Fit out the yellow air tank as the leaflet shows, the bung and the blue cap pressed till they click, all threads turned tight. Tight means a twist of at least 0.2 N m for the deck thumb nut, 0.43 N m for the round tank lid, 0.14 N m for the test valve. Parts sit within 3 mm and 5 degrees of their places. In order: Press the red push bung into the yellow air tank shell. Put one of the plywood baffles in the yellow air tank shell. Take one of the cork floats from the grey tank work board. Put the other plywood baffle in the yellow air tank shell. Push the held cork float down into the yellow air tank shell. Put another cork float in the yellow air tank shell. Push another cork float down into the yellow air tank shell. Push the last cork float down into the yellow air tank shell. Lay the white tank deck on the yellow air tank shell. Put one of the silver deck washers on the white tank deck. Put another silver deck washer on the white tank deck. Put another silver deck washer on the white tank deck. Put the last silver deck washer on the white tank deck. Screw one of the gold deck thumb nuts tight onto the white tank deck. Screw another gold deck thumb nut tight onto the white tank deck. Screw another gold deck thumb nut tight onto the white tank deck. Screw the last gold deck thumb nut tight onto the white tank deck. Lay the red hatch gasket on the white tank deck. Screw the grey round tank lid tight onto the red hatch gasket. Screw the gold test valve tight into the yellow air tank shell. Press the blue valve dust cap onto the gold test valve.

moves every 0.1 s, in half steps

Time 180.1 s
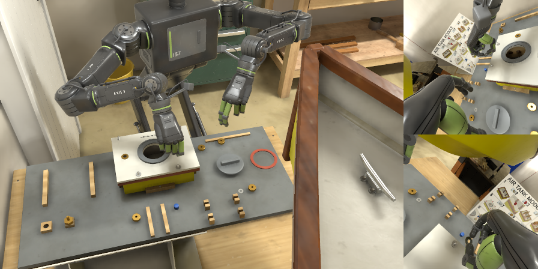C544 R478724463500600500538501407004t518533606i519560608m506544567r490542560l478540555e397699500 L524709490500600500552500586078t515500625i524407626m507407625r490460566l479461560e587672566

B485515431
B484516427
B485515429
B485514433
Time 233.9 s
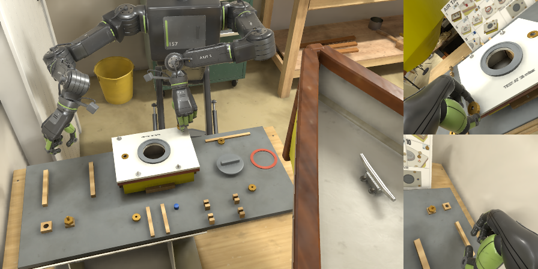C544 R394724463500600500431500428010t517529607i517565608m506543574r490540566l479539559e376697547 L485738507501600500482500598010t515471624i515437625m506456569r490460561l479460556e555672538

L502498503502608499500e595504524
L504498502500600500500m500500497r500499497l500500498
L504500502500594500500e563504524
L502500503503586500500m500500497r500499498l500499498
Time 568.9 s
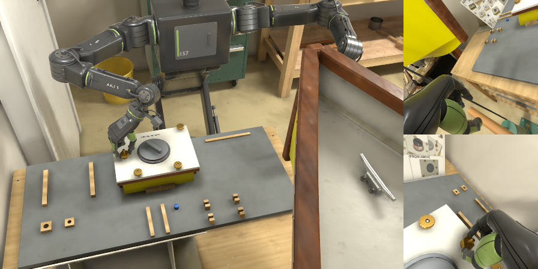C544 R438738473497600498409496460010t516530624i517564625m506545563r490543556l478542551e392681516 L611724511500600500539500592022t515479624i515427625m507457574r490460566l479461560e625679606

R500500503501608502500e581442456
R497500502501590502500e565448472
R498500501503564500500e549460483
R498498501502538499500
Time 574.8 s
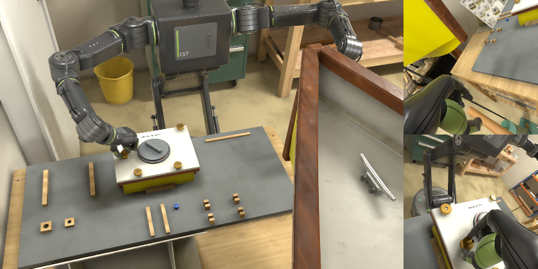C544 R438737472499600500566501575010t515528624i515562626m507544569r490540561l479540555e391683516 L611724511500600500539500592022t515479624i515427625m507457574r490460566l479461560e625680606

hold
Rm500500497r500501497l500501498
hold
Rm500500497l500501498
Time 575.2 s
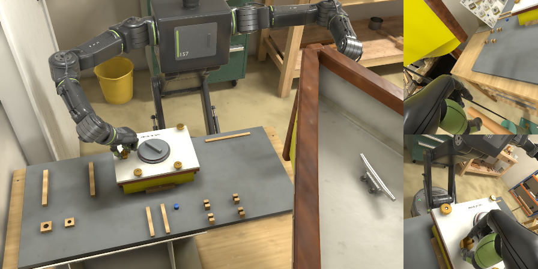C544 R438737472499600500566501575010t515528624i515563626m507544566r490541558l479541552e391683516 L611724511500600500539500592022t515479624i515427625m507457574r490460566l479461560e625680606

R497498500500518500500m500500497r499501498
R497498500499542498500
R497498500499572498500e452498543
R497498500500596500500t503520494m500501499r500502499l500501499
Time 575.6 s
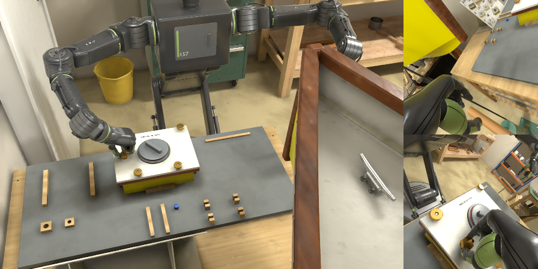C544 R438737472499600500590501543010t515529624i515563626m507544563r490542556l478541551e385683521 L611724511500600500539500592022t515479624i515427625m507457574r490460566l479461560e625680606

R496498501499608498500
R496498501499612498500
R496498501499604498500
R496498501499592498500e465498558
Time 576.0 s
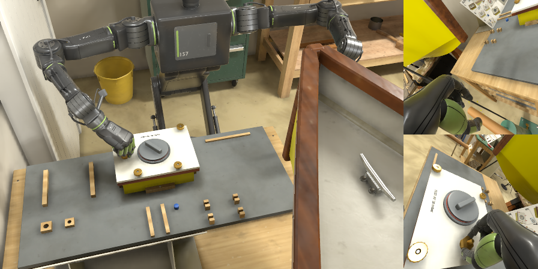C544 R438738472499600500595501467010t515529624i515563626m507545562r490543556l478542550e373684536 L611724511500600500539500592022t515479624i515427625m507457574r490460566l479461560e625680606

R497498502499586498500
R497498502499582498500
R497498502500578500500
R498498504500578500500
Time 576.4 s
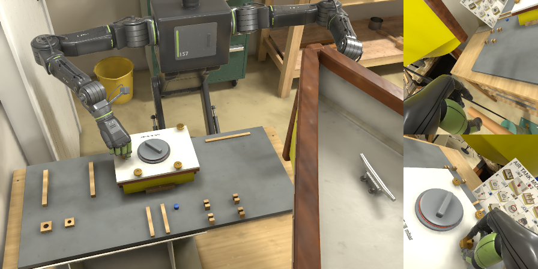C544 R438738472500600501559501419010t516529624i515563626m507545562r490543556l478542550e369684543 L611724511500600500539500592022t515479624i515427625m507457574r490460566l479461560e625680606

R498498504500580500500
R497498502500582500500
R498498504498588501500
R498498504498598501500
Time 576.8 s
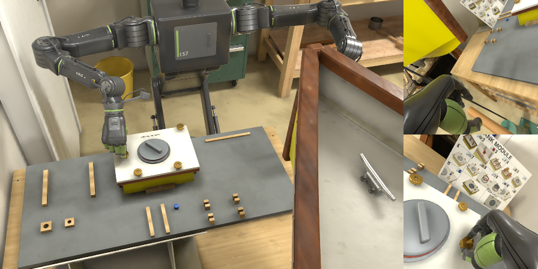C544 R438738472500600500499500400010t516529624i515563626m507545562r490543556l478542550e371684539 L611724511500600500539500592022t515479624i515427625m507457574r490460566l479461560e625680606

R500498503500604500500e554476423
R500498503500608500500
R500498503500612500500
R500498503500612500500e578490424
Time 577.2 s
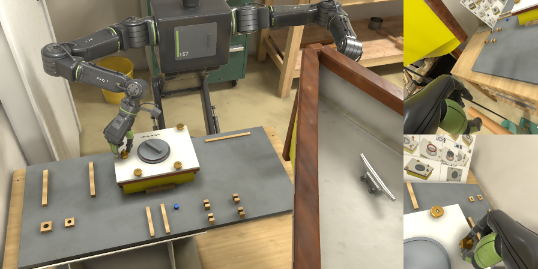C544 R437738472501600499427500432011t516528624i515562626m507545562r490543556l478542550e384680523 L611724511500600500539500592022t515479624i515427625m507457574r490460566l479461560e625680606

R500500503503612500500e579472435
R500500503503612500500e583448447
R500498503501602502500e576440462
R500498503500582500500e556460476
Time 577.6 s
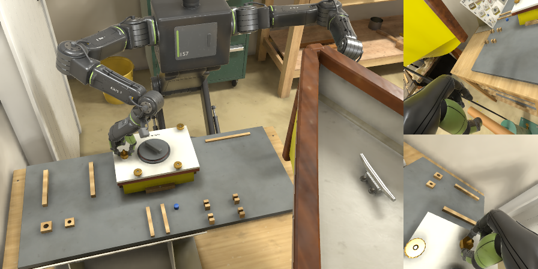C544 R438738473500600499400500502011t515528624i515562626m507545562r490543556l478542550e401671512 L611724511500600500539500592022t515479624i515427625m507457574r490460566l479461560e625680606

R498498501502556499500t501511497i502488496
R498496501502526499500t500499500i500499500
Rt501498500i500502500
Rt501496500i500504500
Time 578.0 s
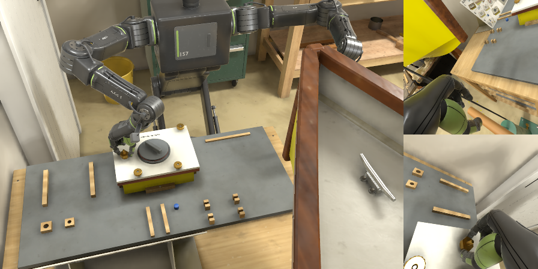C544 R438737473500600500402500520014t515525624i515564626m507545562r490543556l478542550e405669510 L611724511500600500539500592022t515479624i515427625m507457574r490460566l479461560e625680607

Rt501493500i500510500m500500502r500499502l500499501
Ri500509500m500497504r500496503l501497503
Rt500498500i500505500m499499508r500498506l500498504
Rm499499507r500499504l501498504
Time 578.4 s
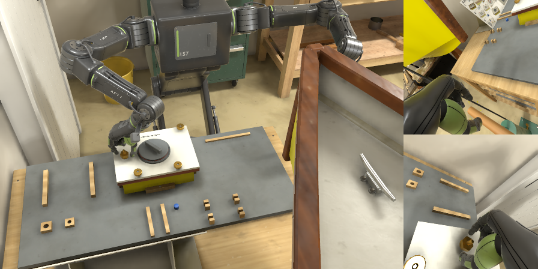C544 R438737473500600500402500520023t516520624i515573626m506543569r490540560l478540554e405669510 L611724511500600500539500592022t515479624i515427625m507457574r490460566l479461560e625680607

R498500501499490498500m500500506r500500503l501500505
R498500501499474498500i500499499m500500502r500500502
R497498502500454500500m500500502r500500502l500500503
R497498502500434500500m500501502r500500502e472488519
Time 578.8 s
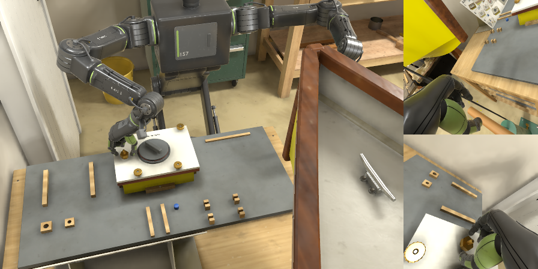C544 R438738473500600500400500494022t516521624i515572625m506543573r490540563l479539559e402669511 L611724511500600500539500592022t515479624i515427625m507457574r490460566l479461560e625680607

R496498501498414501500r500500502
R496498501498396501500r500500502
R497500500500386500500r500500502e423508558
R498500501500382500500e415526571
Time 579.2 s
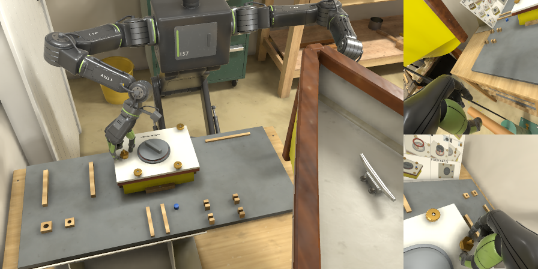C544 R438738472500600500433500425022t516521624i515572625m506544574r490540566l478539559e389668520 L611724511499600500539500592022t515479624i515427625m507457574r490460566l479461560e625680607

R498498501500384500500
R498498501499388498500
R497498500499394498500
R499496498497406500500
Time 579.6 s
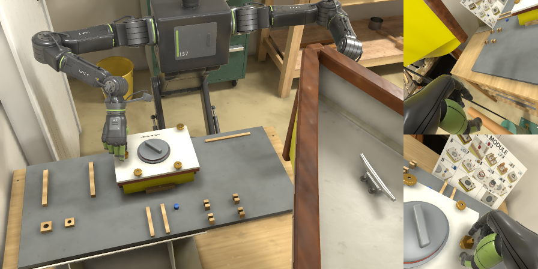C544 R438738472499600501509501400022t516521624i515572625m506544574r490540566l479539559e373678537 L611724511500600500539500592022t515479624i515427625m507457574r490460566l479461560e625680606

R499496498499416498500
R500498500499422498500
R500498500499424498500
R497498500500426497500
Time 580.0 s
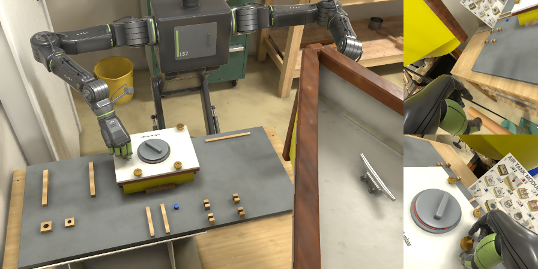C544 R438737472500600500563500422022t516521624i515572625m506544574r490540566l479539559e369682544 L611724511500600500539500592022t515479624i515427625m507457574r490460566l479461560e625680606

R497498500502426499500
R500498500500424500500
R503498500498420501500e516510467
R501498502500416500500
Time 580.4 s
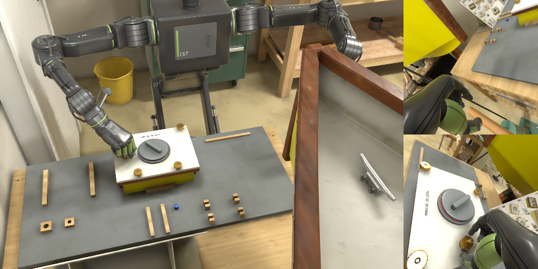C544 R438738472499600500595501469022t516521624i515572625m506544574r490540566l479539559e372682539 L611724511500600500539500592022t515479624i515427625m507457574r490460566l479461560e625680606

R501500504500400500500e540514435
R501498502499388498500
R502500503500386500500
R502498503500394500500t500505500i500497500
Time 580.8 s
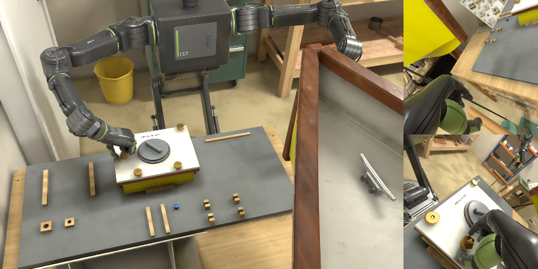C544 R438738472501600500588500547022t516521624i515572625m506544574r490540566l479539559e382684524 L611724510500600500539500592022t515479624i515427625m507457574r490460566l479461560e625680606

R501496504500418500500e557496446
R498496504500444503500t500505500i500497500
R497498502500472503500t500504500i500497500
Rt499504500i499497500
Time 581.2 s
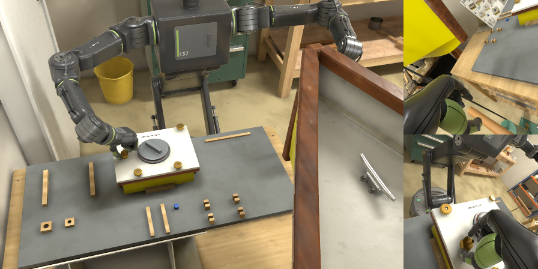C544 R438737472501600500566499575015t516527625i515569625m506544574r490540566l479539559e391684516 L611724511500600500539500592022t515479624i515427625m507457574r490460566l479461560e625680607

Rt499499500i499496500
Ri500496500
Ri501496500
Ri500496500
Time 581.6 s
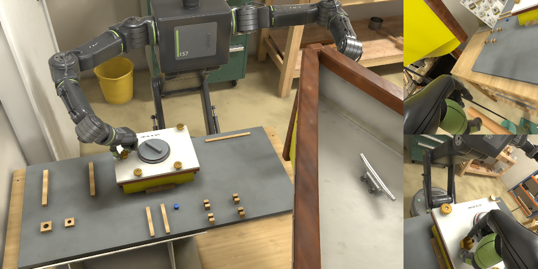C544 R438738472500600500566500575014t515526625i515565625m506544574r490540566l479539559e391684516 L611724511500600500539500592022t515479624i515427625m507457574r490460566l479461560e625680607

Rt501507499i501495499r500500499
Rt501515496i502488496m500500497r500500497l500501498
Rt502522493i503481493l501500497
R498498501500516500500i503481493m500500497r500500497l501501497
R498498501500538500500t502520494i503480493m500500497r500500497l501501498
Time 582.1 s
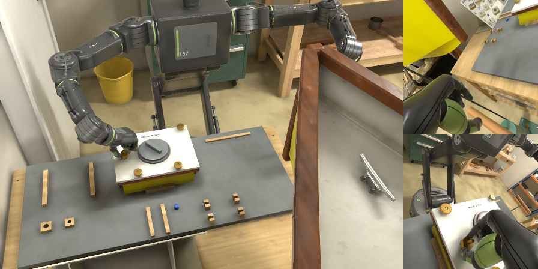C544 R438738472500600500570500572010t515529624i516563625m507544571r490540563l479539556e390684517 L611724511500600500539500592022t515479624i515427625m507457574r490460566l479461560e625680606

R498498501498568501500m500500497r500500497l500500498e454498542
R498498501498594501500m500500497r500500497l500500498
R498498501499608498500m500500497r500500497l500500498
R497498500499610498500
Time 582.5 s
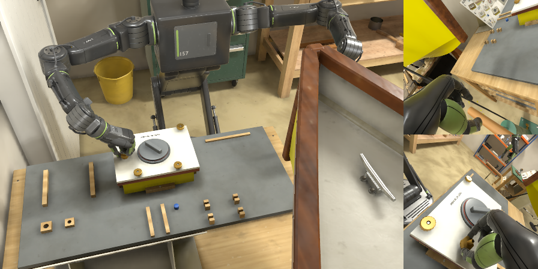C544 R438738472499600500599501516010t515529624i515563625m507544567r490540559l479540554e378684529 L611724511500600500539500592022t515479624i515427625m507457574r490460566l479461560e625680607

R497498500499604498500m500500497r500501498l500501498
R498498501499594498500
R498498501499586498500
R498498501499582498500m500501498r499501499l500501499
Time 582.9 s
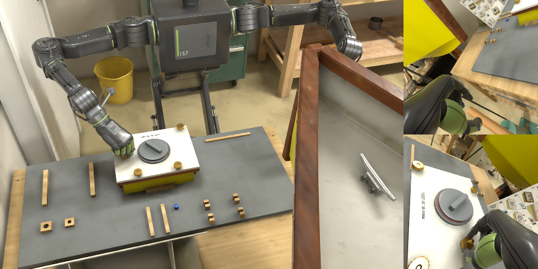C544 R438738472499600500585501447010t515529624i515563625m507544564r490541557l478541552e370685541 L611724511500600500539500592022t515479624i515427625m507457574r490460566l479461560e625680606

R497500502500580500500
R498500501500580500500
R500500503500580500500r500501499e505492494
R498498501499582498500
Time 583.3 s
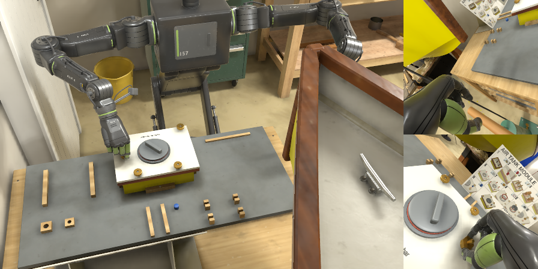C544 R438738472500600500540500409010t514529624i515563625m507545563r490542557l478542551e369685543 L611724511500600500539500592022t515479624i515427625m507457574r490460566l479461560e625679606

R498498501500590500500
R498500501500604500500
R500500503500612500500e558480418
R500498503500610500500
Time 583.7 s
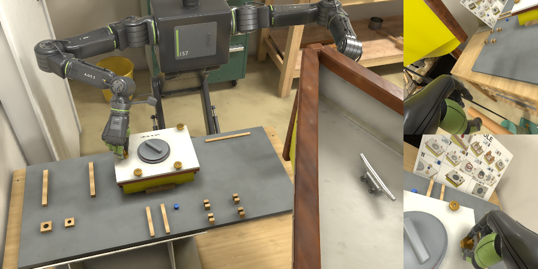C544 R438738472501600500468500405010t514529624i515563625m507545563r490542556l478542551e377682531 L611724511500600500539500592022t515479624i515427625m507457574r490460566l479461560e625680606

R498498501501610502500
R500500503501612502500e578490424
R500500503501612502500e579472435
R500500503503612500500e583450447
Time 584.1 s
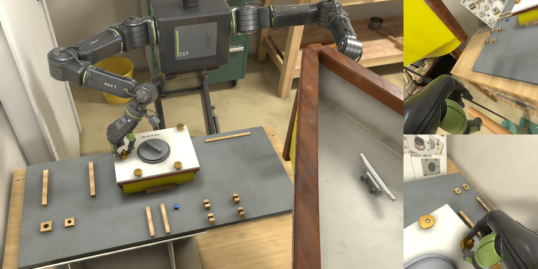C544 R438738472500600499409500459010t514529624i515563625m507545563r490542556l478542551e393679515 L611724511500600500539500592022t515479624i515427625m507457574r490460566l479461560e625680606

R500500503503600500500e574442463
R500498503502582499500t504519494i503482493r500501500e557452477
R500498503500552500500t502509498i502491498e534470489
R500496503500522500500t499500500i500500501r500499500
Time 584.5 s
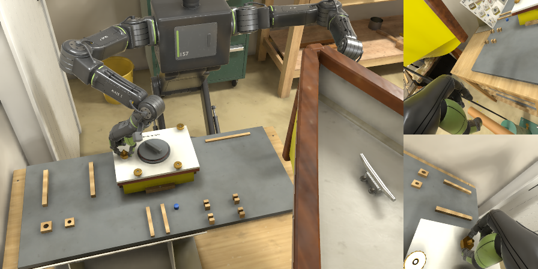C544 R438738473499600499401500517011t514529624i515564625m507545563r490543556l478542551e405669510 L611724511500600500539500592022t515479624i515427625m507457574r490460566l479461560e625680606

Rt500498500i500502500r500499500
R498498501t500496500i500504500
Rt501493500i500507499m500499503r500499502l500499502
Rm500499506r500499504l501498503
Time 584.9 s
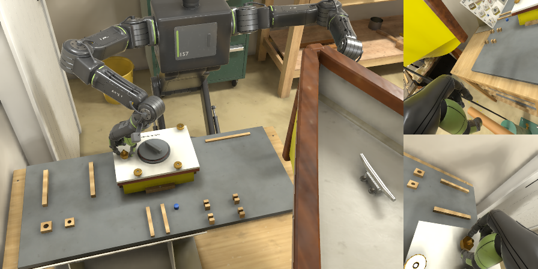C544 R438738473500600499402500519016t514525624i515567626m507545563r490542556l478542551e405669510 L611724511500600500539500592022t515479624i515427625m507457574r490460566l479461560e625680607

Rt501497500m500500506l501498506
Rm500500506r500499506l500500504
R497500502500490500500m499500505l500500502
R497500502500474500500m499499504r500500504l500500502
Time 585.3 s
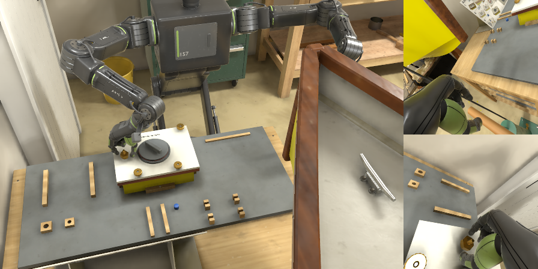C544 R438738473500600500401500516022t515521624i515572625m506544572r490540563l478540557e405669510 L611724511500600500539500592022t515479624i515427625m507457574r490460566l479461560e625680607

R497498502500452500500r500500502
R498498501500432500500r500500502e470488521
R496498501500412500500m500500501l500500501
R496498501500394500500e433498547
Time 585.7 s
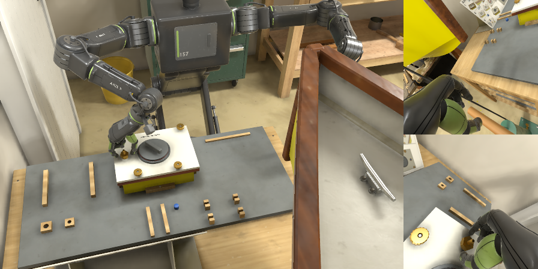C544 R438738472500600500405500468022t515521624i515573625m506543574r490540566l478540559e398667515 L611724511499600500539500592022t515479624i515427625m507457574r490460566l479461560e625680607

R498498501500384500500
R498500501500382500500l501499501e407540572
R496500501500386500500
R497498500500390500500
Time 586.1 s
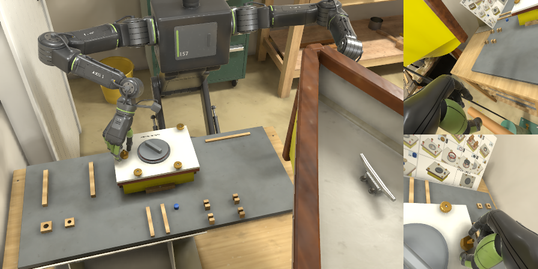C544 R438738472500600501463500407022t515521624i515573625m506543574r490540566l479539560e380673529 L611724511500600500539500592022t515479624i515427625m507457574r490460566l479461560e625680606

R500498500500396500500
R500498500499408498500
R497498500499416498500
R497498500499420498500
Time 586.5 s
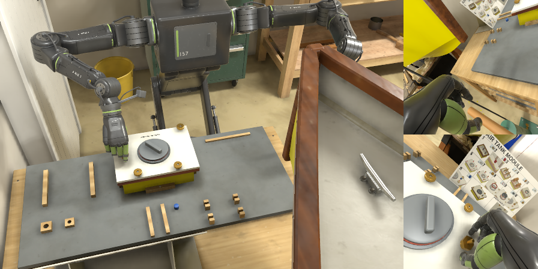C544 R438738472499600500526500403022t515521624i515573625m506543574r490540566l479539560e370681542 L611724511500600500539500592022t515479624i515427625m507457574r490460566l479461560e625680606

R499498498500424497500
R500498500500426497500
R500498500500426500500
R500498500500422500500
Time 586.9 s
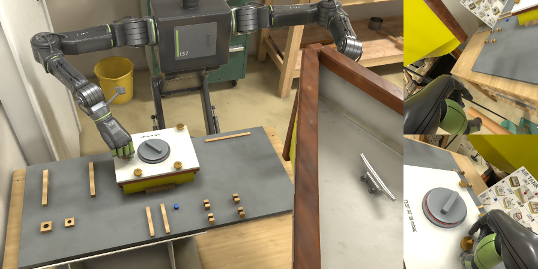C544 R438738472499600500579500438022t515521624i515573625m506543574r490540566l479539560e370682542 L611724511500600500539500592022t515479624i515427625m507457574r490460566l479461560e625680606

R501498502500418500500e520510462
R501498502500410500500
R500500503500400500500
R501496502500390500500
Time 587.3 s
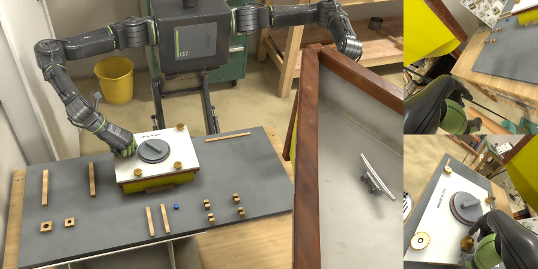C544 R438738472499600500600501501022t515521624i515573625m506543574r490540566l479539560e376683532 L611724511500600500539500592022t515479624i515427625m507457574r490460566l479461560e625680606

R502498503500390500500
R502498503500398500500t500505500i500497500
R500498503501418502500
R498498504500446503500i500497500
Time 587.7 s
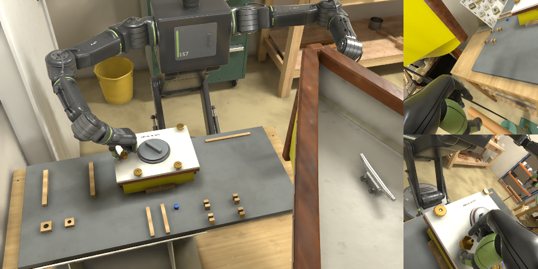C544 R439738472501600500574500567017t515525624i516571625m506543574r490540566l479539560e389684518 L611724510500600500539500592022t515479624i515427625m507457574r490460566l479461560e625680606

R498498504500474503500t500504500i500497500
Rt500504500
Rt500499500i499497500
R500498500500500500500i499497500
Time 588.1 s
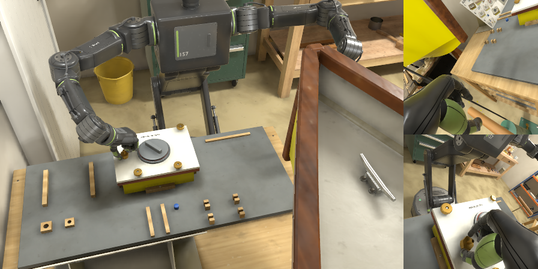C544 R438738472500600500566500575014t515527625i515568625m506543574r490540566l479539560e391684516 L611724511500600500539500592022t515479624i515427625m507457574r490460566l479461560e625680607

Ri499496500
Ri500496500
Ri500496500
Rt500501500i500499500
Rt500506499i501495499m500500499r500501499l500500499
Rt501514497i502488496m500500497r500500497l500500498
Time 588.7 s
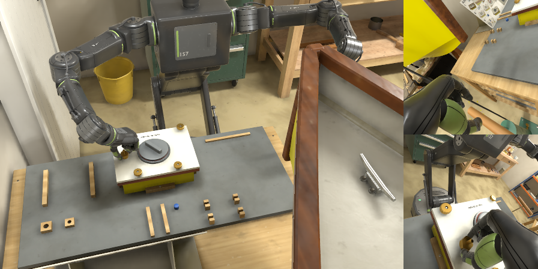C544 R439738472500600500566500575012t515527624i515564625m506543573r490540566l479539559e392684516 L611724511500600500539500592022t515479624i515427625m507457574r490460566l479461560e625680606

Rt502520494i503481493l501500497
Rt502520494i503480493m500500497r500500497
Rt502520494i503480493m500500497r500500497l501501497
Rm500500497r500500497
